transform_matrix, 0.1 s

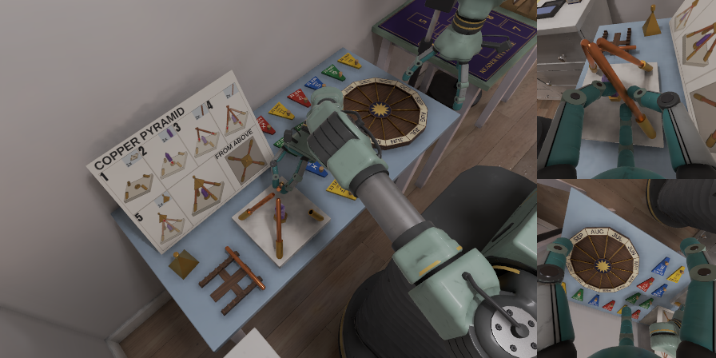R 402 -275 246, 0 0 -100, 0 100 0, 142, tips 0 -82 147, 71 41 147, -71 41 147. L 530 153 96, -16 86 -49, 89 33 30, 21, tips 0 10 146, 19 -12 146, -19 -13 147. Base. Camera 164 454 876, 43 -32 -84, -67 -74 -7
right matrix: -1.000 0.003 -0.002 0.402 0.003 1.000 0.001 -0.275 0.002 0.001 -1.000 0.246; gripper: 0.142; thumb: 0.000 -0.082 0.147; index: 0.071 0.041 0.147; middle: -0.071 0.041 0.147
left matrix: -0.422 0.893 -0.157 0.530 0.387 0.334 0.860 0.153 0.820 0.302 -0.486 0.096; gripper: 0.021; thumb: 0.000 0.010 0.146; index: 0.019 -0.012 0.146; middle: -0.019 -0.013 0.147
base: 0.000 0.000 0.000

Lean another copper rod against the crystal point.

right matrix: -1.000 0.003 -0.002 0.402 0.003 1.000 0.000 -0.275 0.002 0.000 -1.000 0.246
left matrix: -0.421 0.894 -0.155 0.533 0.387 0.332 0.860 0.150 0.820 0.302 -0.486 0.090; gripper: 0.007; thumb: 0.000 -0.002 0.140; index: 0.019 -0.004 0.145; middle: -0.018 -0.004 0.144
